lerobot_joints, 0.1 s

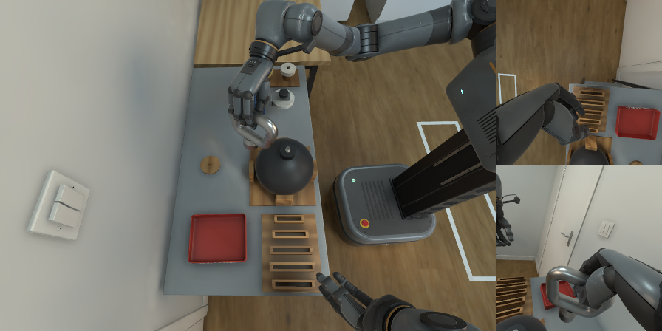R joints 59 24 -17 83 68 -71 3, 693 9 295, 2 48 -88, 69 63 36, 0, tips 17 41 120, 24 55 123, 6 49 121, -13 50 119. L joints 109 98 -117 88 -54 69 -52, 576 359 233, 51 -65 -56, 36 -43 83, 20, tips 17 -29 124, 25 -65 125, 6 -65 124, -14 -65 121. Torso joints 569. Camera 707 340 774, 1 -42 -91, -100 6 -4
{"right_j1.pos": 59.3, "right_j2.pos": 23.8, "right_j3.pos": -17.4, "right_j4.pos": 83.2, "right_j5.pos": 68.3, "right_j6.pos": -70.6, "right_j7.pos": 3.0, "right_grip.pos": 0, "right_thumb_x.pos": 16.8, "right_thumb_y.pos": 41.1, "right_thumb_z.pos": 120.1, "right_index_x.pos": 24.3, "right_index_y.pos": 55.3, "right_index_z.pos": 122.5, "right_middle_x.pos": 5.6, "right_middle_y.pos": 49.3, "right_middle_z.pos": 120.9, "right_ring_x.pos": -12.9, "right_ring_y.pos": 50.5, "right_ring_z.pos": 118.5, "left_j1.pos": 108.7, "left_j2.pos": 97.8, "left_j3.pos": -117.4, "left_j4.pos": 87.7, "left_j5.pos": -53.6, "left_j6.pos": 68.5, "left_j7.pos": -52.2, "left_grip.pos": 21, "left_thumb_x.pos": 17.3, "left_thumb_y.pos": -28.9, "left_thumb_z.pos": 124.0, "left_index_x.pos": 25.2, "left_index_y.pos": -65.2, "left_index_z.pos": 124.7, "left_middle_x.pos": 5.6, "left_middle_y.pos": -65.1, "left_middle_z.pos": 124.4, "left_ring_x.pos": -14.2, "left_ring_y.pos": -65.4, "left_ring_z.pos": 121.2, "t1.pos": 569.4}

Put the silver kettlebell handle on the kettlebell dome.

{"right_j1.pos": 59.5, "right_j2.pos": 24.1, "right_j3.pos": -15.4, "right_j4.pos": 86.3, "right_j5.pos": 75.5, "right_j6.pos": -76.3, "right_j7.pos": -1.0, "right_grip.pos": 0, "right_thumb_x.pos": 21.5, "right_thumb_y.pos": 64.1, "right_thumb_z.pos": 109.1, "right_index_x.pos": 23.3, "right_index_y.pos": 38.4, "right_index_z.pos": 115.2, "right_middle_x.pos": 5.6, "right_middle_y.pos": 45.3, "right_middle_z.pos": 118.9, "right_ring_x.pos": -12.9, "right_ring_y.pos": 48.5, "right_ring_z.pos": 118.5, "left_j1.pos": 108.8, "left_j2.pos": 98.0, "left_j3.pos": -117.4, "left_j4.pos": 88.0, "left_j5.pos": -53.7, "left_j6.pos": 68.5, "left_j7.pos": -52.1, "left_grip.pos": 20, "left_thumb_x.pos": 17.2, "left_thumb_y.pos": -29.0, "left_thumb_z.pos": 124.0, "left_index_x.pos": 25.2, "left_index_y.pos": -65.0, "left_index_z.pos": 124.7, "left_middle_x.pos": 5.6, "left_middle_y.pos": -64.8, "left_middle_z.pos": 125.1, "left_ring_x.pos": -14.2, "left_ring_y.pos": -65.8, "left_ring_z.pos": 121.1, "t1.pos": 569.5}
